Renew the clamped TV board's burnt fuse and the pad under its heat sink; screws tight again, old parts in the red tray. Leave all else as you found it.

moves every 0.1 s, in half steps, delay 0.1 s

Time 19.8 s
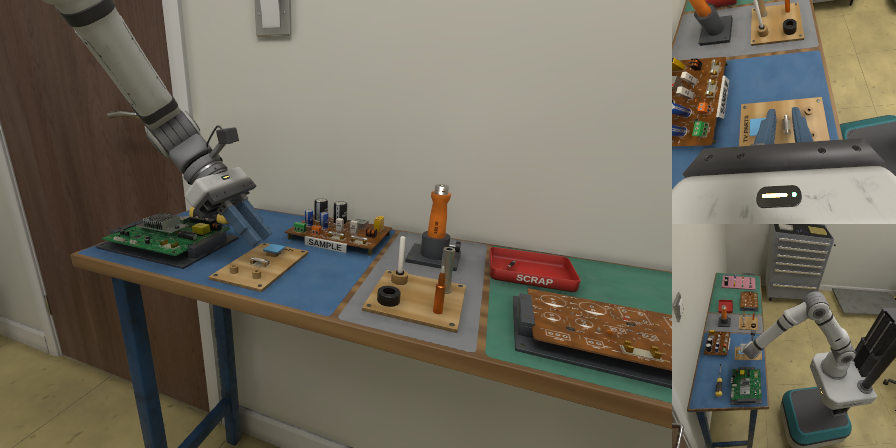C519 R471564399565571473462500408022e412455354

R500518500
R498530501
R499536498
R499532498
R499526498
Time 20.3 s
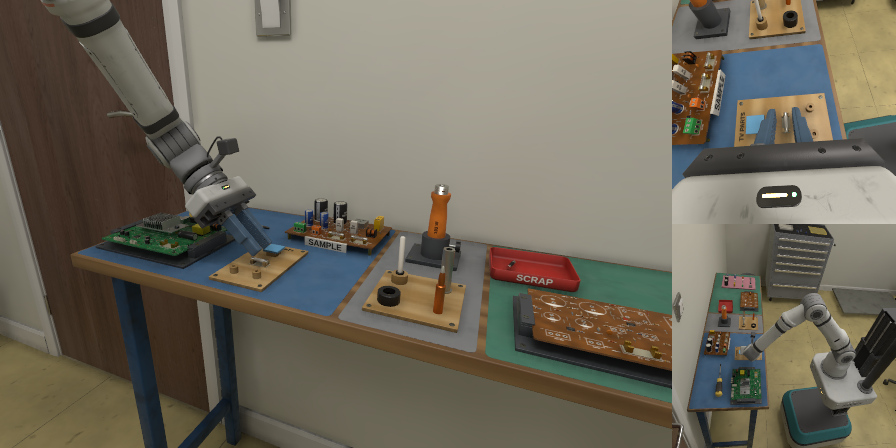C519 R471569399566571473462500407022e413458357

R500516500
R500508500
hold
hold
R500498500500500500478
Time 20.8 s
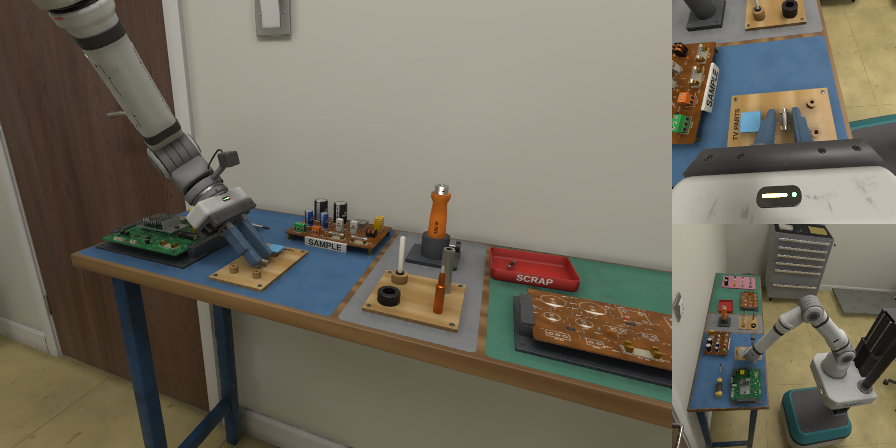C519 R471573399565571473462500407022e414460359

hold
hold
hold
hold
R500500500
hold
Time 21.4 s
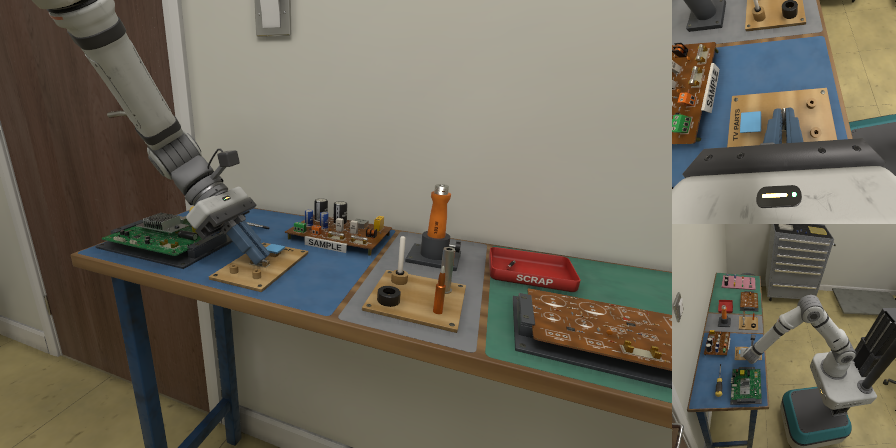C519 R471573399565571473462500407005e414460359

hold
R500484500
R496470500502500499500
R477462505504498500500
R451464509504498500500
R418472516502500499500
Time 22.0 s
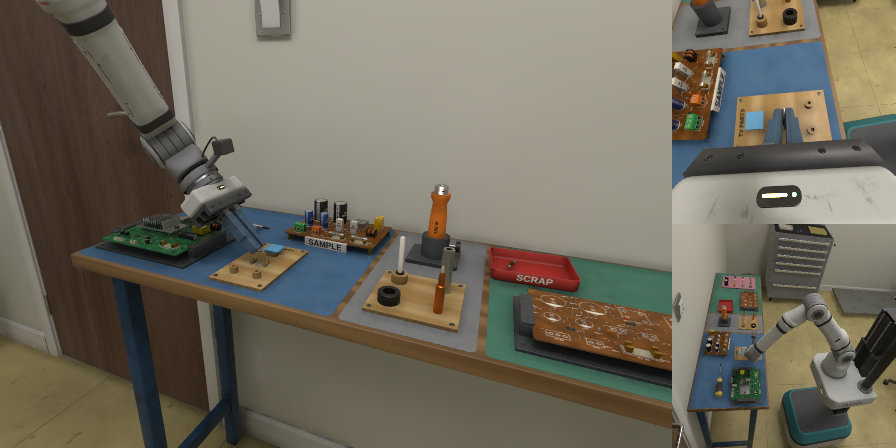C519 R468568399566571475463502407005e412457356

R392478520500504500500
R378486524498506501500
R379488521498508501500
R391494518498504501500
R409498517498498501500
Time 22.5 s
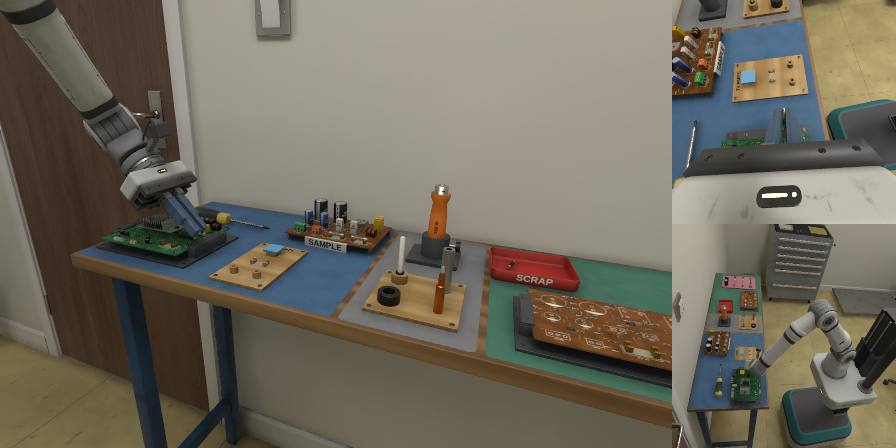C519 R440563404565571473460502409005e399455356

R439506512498496501500
R465514508498496501500
R485512502498498501500
hold
hold
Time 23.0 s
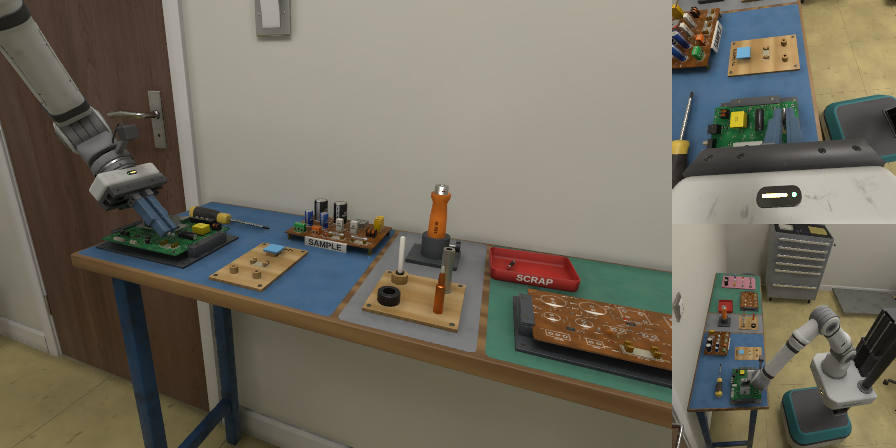C519 R429565407566571473462500407005e391456358

hold
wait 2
R501504502
R501508502
R502514503
R501516502
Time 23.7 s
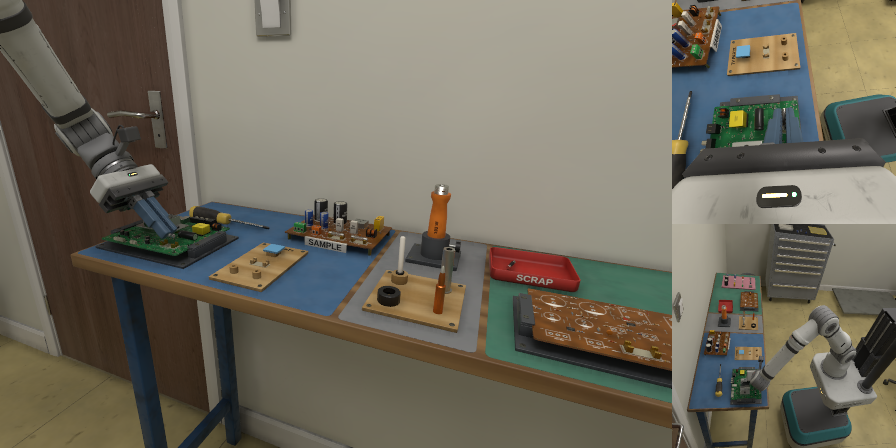C519 R429566407566571473462500407005e391457359

R501518502
R500518500
R500518500
R500520500
R500518500
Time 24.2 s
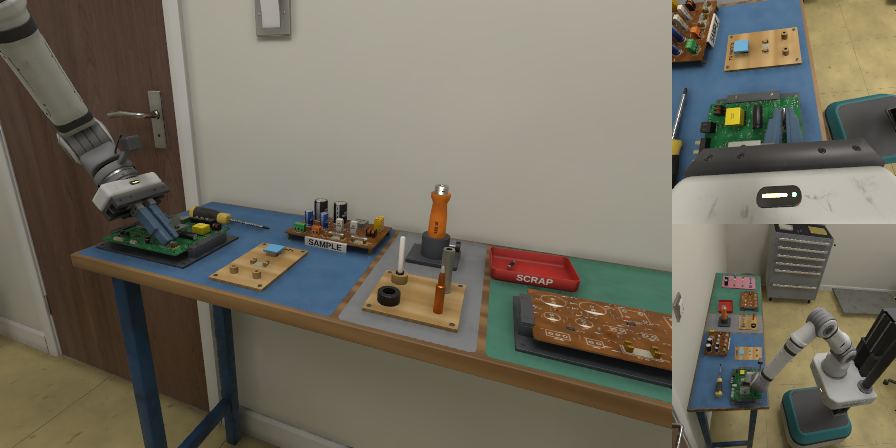C519 R429569407566570473462501407005e391459361

R500520500
R500522500
hold
hold
R502516499
R502512499
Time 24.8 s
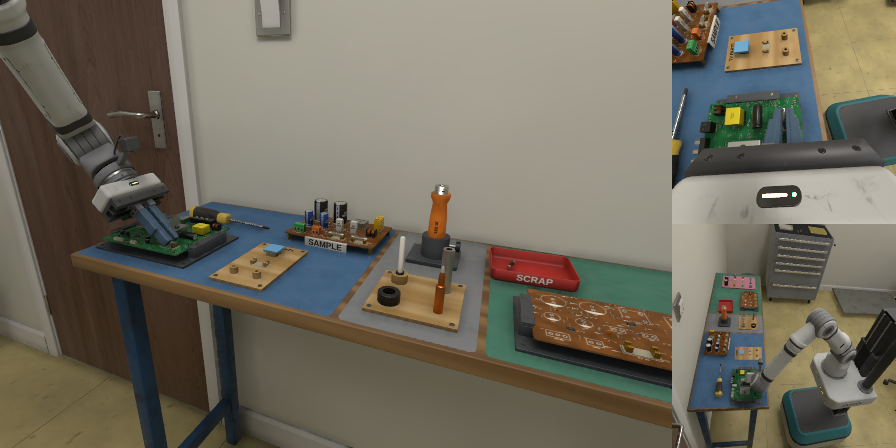C519 R429569407567569473462501407005e391460362

R502508499
R502502499
R502500499
R502498499
R502496499
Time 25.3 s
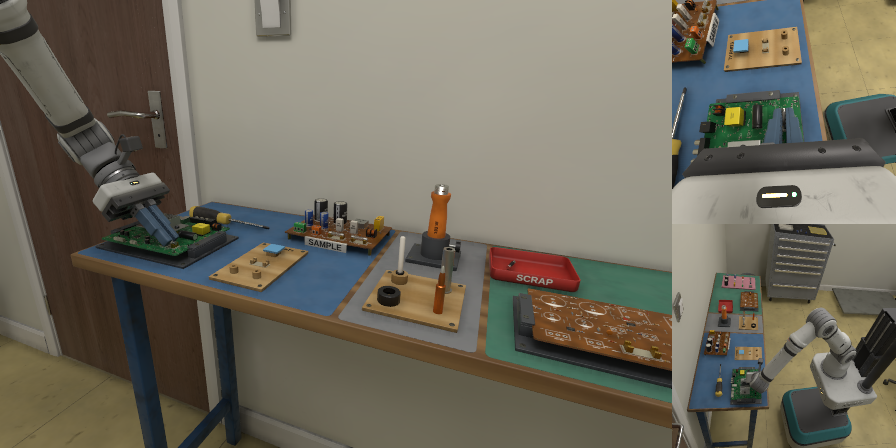C519 R429569407566570473462500407005e391459361

hold
hold
R502496499500500500511
hold
hold
R500498500
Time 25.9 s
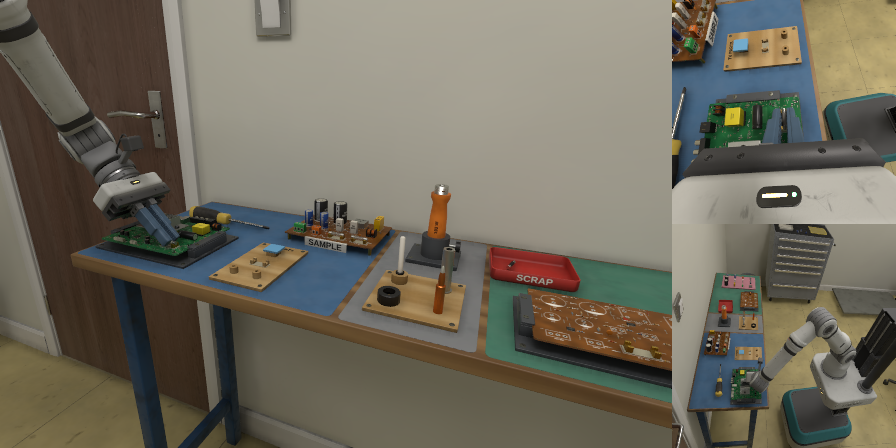C519 R429569407565571473462500407012e392459361

hold
hold
R500488500
R500466500502500499500
R498454515504500500530
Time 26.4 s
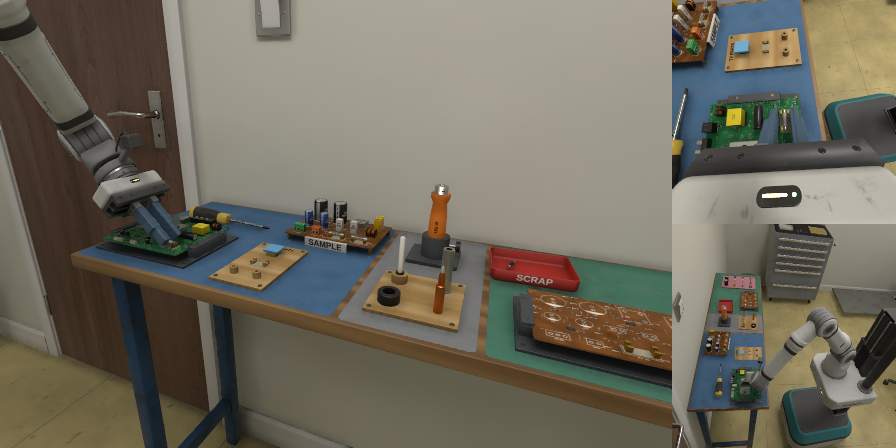C519 R429568408565571473462500407016e392458360

R494460539507498500500
R489470573503496498500
R484478599496496498500
R481484618492496498500
R480488623492496498500
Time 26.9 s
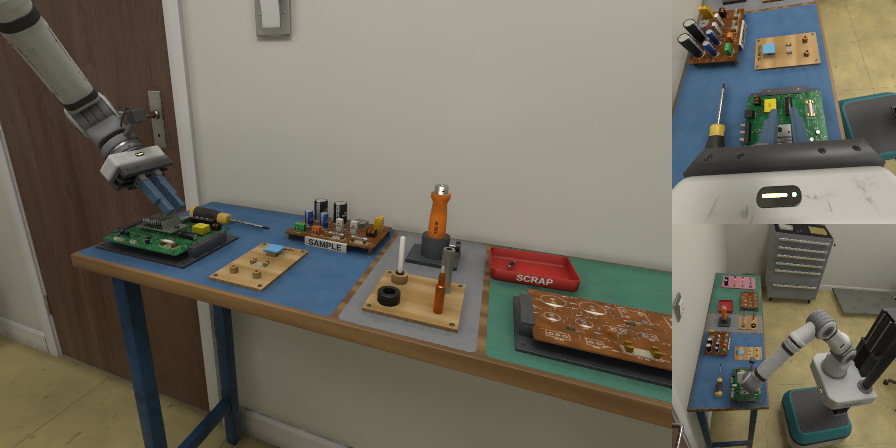C519 R427559424567571476464502407016e390460362

R479490621492496498500
R479494621
R481504613501498502500
R484516599507498503500
R488524571508498502500
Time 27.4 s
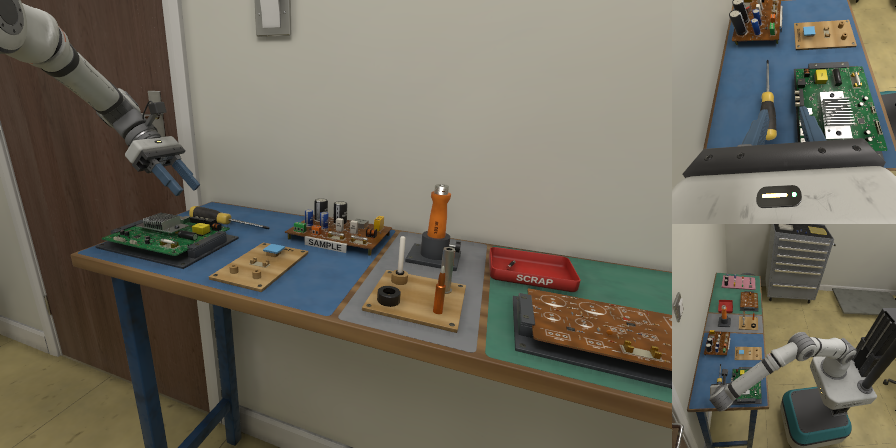C519 R422558454567570474466498406046e387483381

R494530536
R500526512
hold
hold
hold
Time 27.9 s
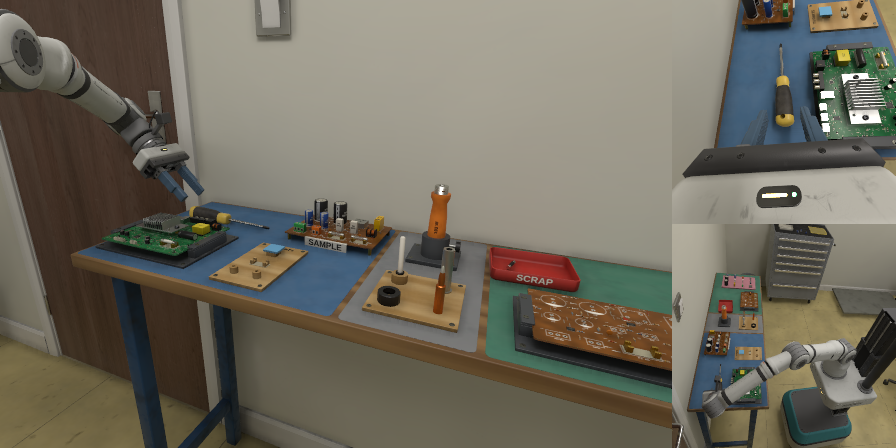C519 R421563462567571476466500406046e387495387

hold
hold
R506520499
R514538496
R519548493
R517544494
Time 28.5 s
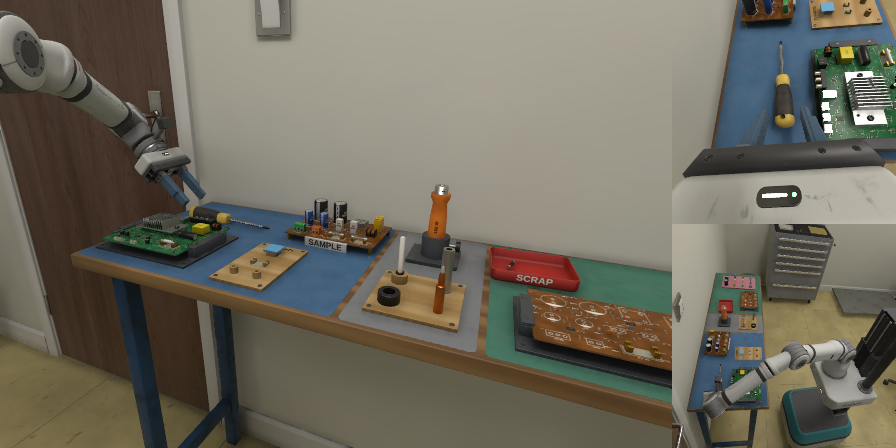C519 R422567461567571477467500406046e387495387

R513534494
R510524496
R505512497
hold
hold
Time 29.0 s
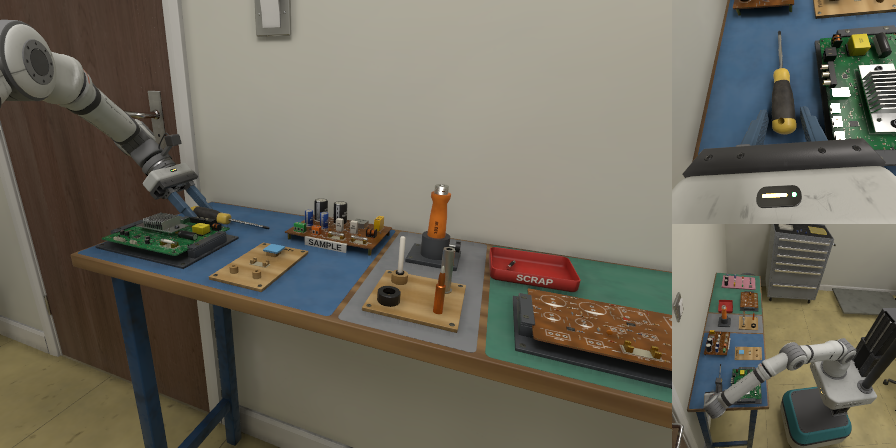C519 R425575460567571477467500406046e389497388

R500498500500502500492
hold
hold
R500500500500500500492
hold
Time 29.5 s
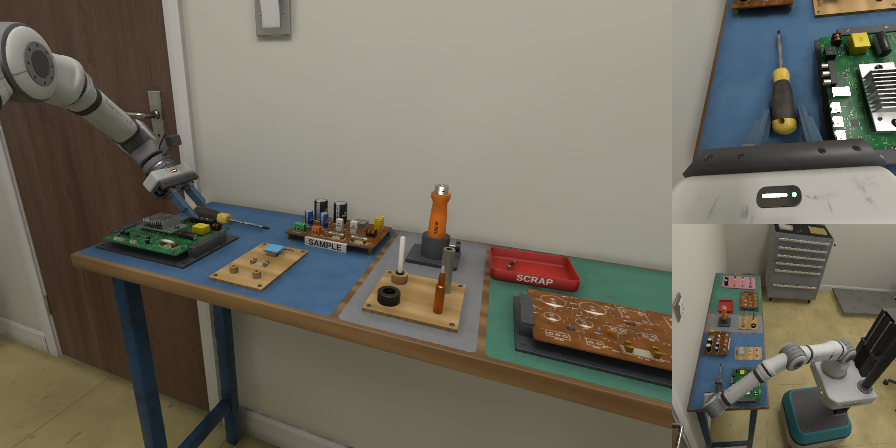C519 R425575460566571476466500406038e389498388

R500500500500500500492
hold
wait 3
R500482500
R501458497
R504424491511508498500
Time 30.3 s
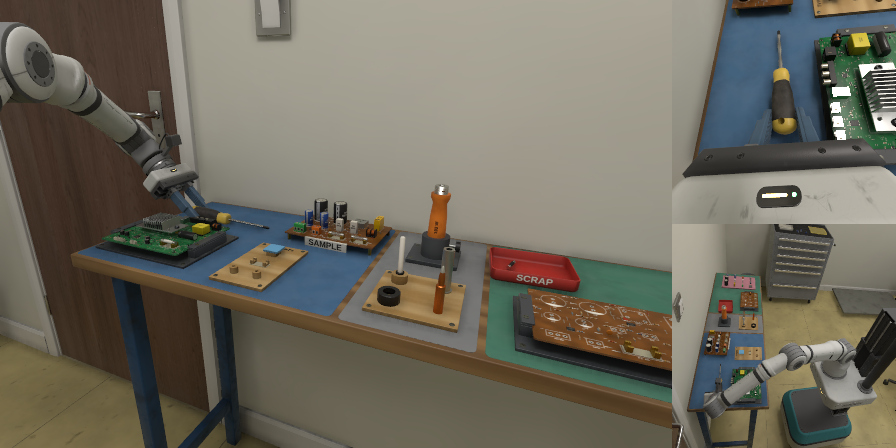C519 R425574460566571476466500406033e389498388

R509402480524520492500
R515400467543538485500
R517412459557552481500
R517428459563560480500
R518438461566564480500
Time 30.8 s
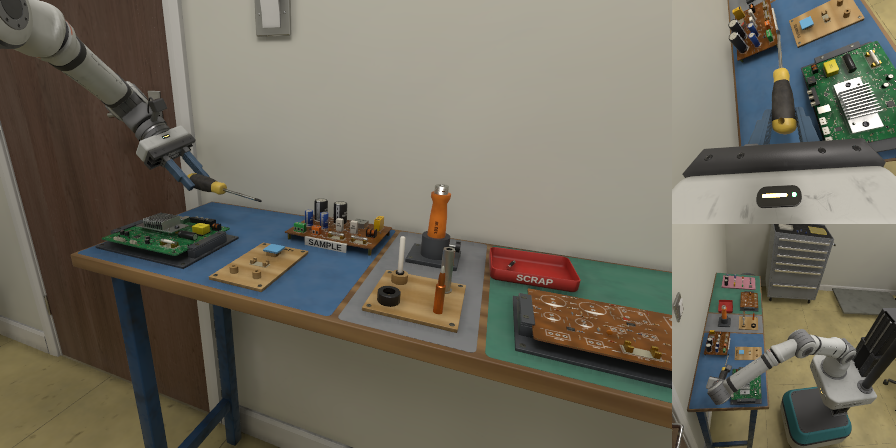C519 R428553454567571480446528421033e390479379

R517448463566564480500
R518450461567562482500
R517452459567562482500
R518452458567562482500
R520454457566564485500
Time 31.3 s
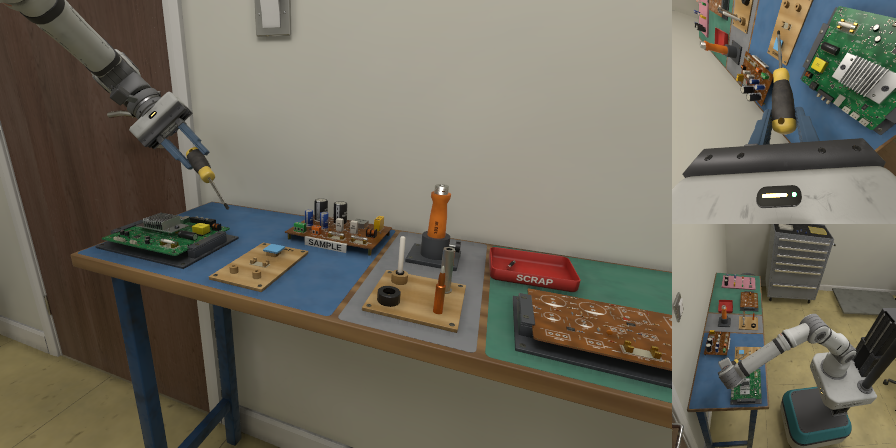C519 R432539444569571484428568488033e392464367

R519456455566564485500
R521460451567562487500
R521464451567562487500
R522466449567564487500
R523470446567564487500
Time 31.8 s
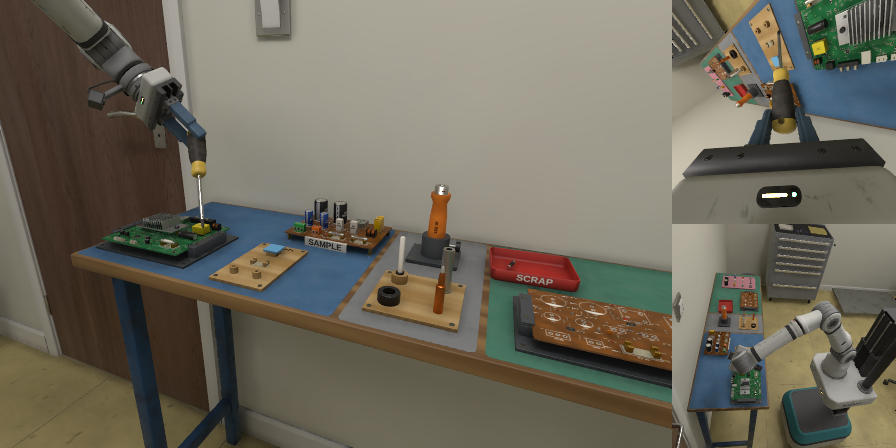C519 R437528432570570487452560564033e394453354

R525474442565564488500
R527480438565564488500
R529488430560564486500
R531500424551560487500
R524522440532544492500
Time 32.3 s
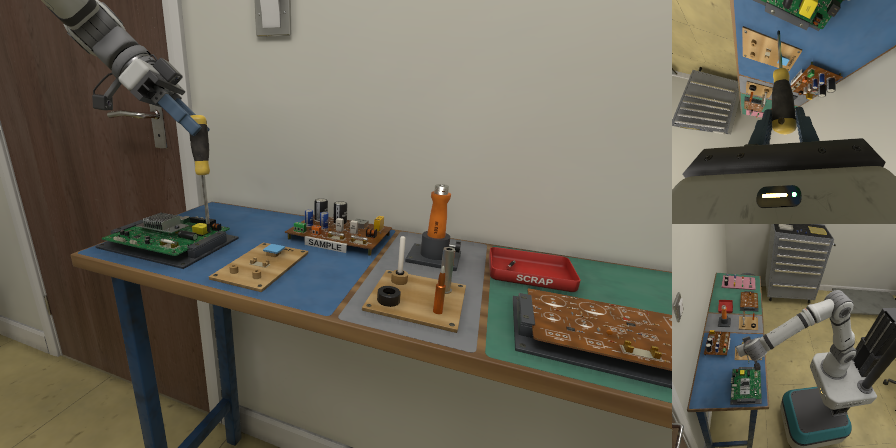C519 R444523417572569487505513599033e396445340

R514542465512526497500
R504550488499512498500
R500544496
R499532498497500499500
R500522500
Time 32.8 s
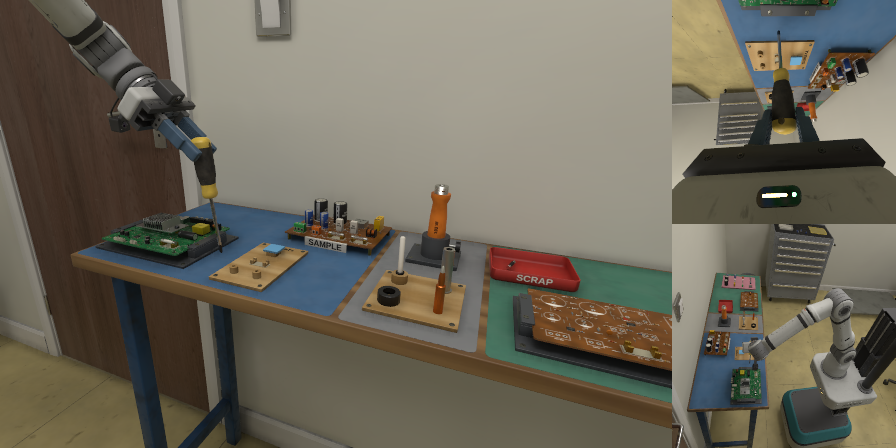C519 R447532408571568480528499596033e398445340

hold
R500508500
hold
hold
R502510499504500518507
